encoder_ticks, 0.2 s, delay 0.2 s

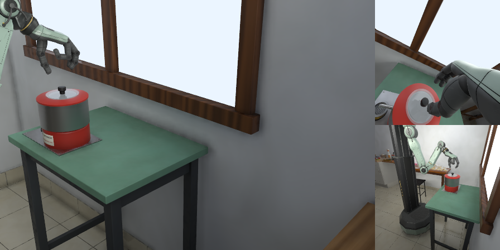R joints -30 12 138 -20 -109 18, 511 190 286, 12 4 -99, 99 -2 12, 58, tips 19 16 149, 31 93 150, 9 94 150, -13 49 76. Torso joints 667. Base. Camera 123 -1232 665, 50 77 -39, 84 -54 1
1705,2184,3620,1816,811,2253,58,19,16,149,31,93,150,9,94,150,-13,49,76,667,0,0,2048

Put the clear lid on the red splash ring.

1705,2199,3633,1814,795,2247,60,20,16,149,31,95,150,9,96,150,-13,49,80,667,0,0,2048
